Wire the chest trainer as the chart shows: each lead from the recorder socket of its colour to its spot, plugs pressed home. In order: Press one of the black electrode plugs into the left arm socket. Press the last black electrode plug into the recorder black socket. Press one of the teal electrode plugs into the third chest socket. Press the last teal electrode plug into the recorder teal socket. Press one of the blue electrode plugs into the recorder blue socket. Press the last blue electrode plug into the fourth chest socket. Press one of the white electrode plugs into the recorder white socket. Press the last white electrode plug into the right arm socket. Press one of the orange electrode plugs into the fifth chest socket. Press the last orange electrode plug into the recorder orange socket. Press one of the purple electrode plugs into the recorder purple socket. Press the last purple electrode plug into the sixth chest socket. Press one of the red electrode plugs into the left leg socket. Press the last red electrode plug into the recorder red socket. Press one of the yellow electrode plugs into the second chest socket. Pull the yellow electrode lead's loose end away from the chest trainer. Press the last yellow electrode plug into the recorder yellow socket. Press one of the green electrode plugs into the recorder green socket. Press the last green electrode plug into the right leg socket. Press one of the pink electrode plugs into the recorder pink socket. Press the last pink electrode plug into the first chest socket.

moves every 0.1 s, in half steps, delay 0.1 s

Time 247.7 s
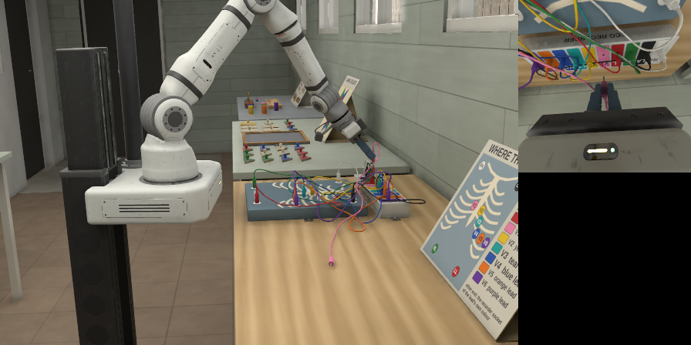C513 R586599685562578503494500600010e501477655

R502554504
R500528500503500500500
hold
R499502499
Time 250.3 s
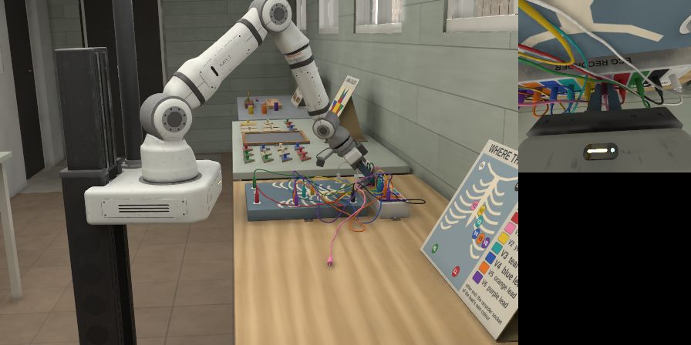C513 R587614685563578505494498600010e509487659

hold
hold
R500510500
R500500500499498504510
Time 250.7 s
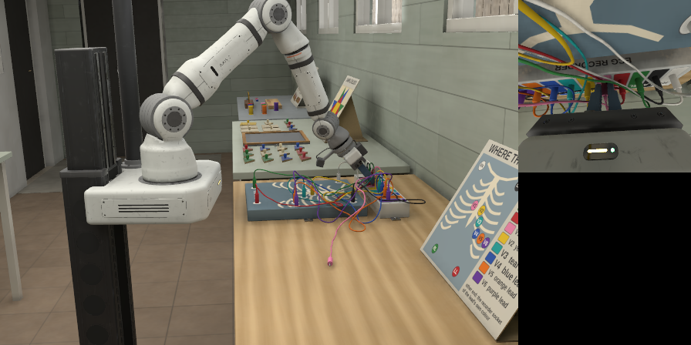C513 R587614685563577505494499600010e509487659

hold
R500498500
hold
R497496500
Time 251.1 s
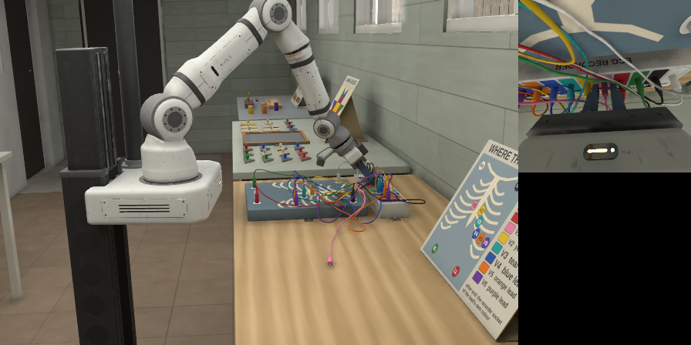C513 R587614685562578505493499600020e509486658

R483478498
R464456498
R450428496
R447414490500500497500
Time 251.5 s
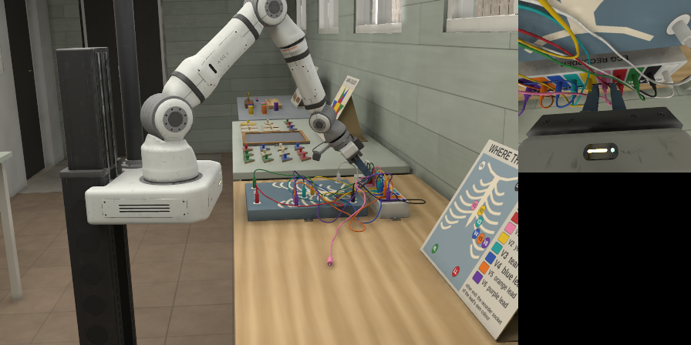C513 R581605684562578505493499600020e502479656

R460400475494496492500
R476398455485490487500
R478428425468484491500
R474468400452480497500
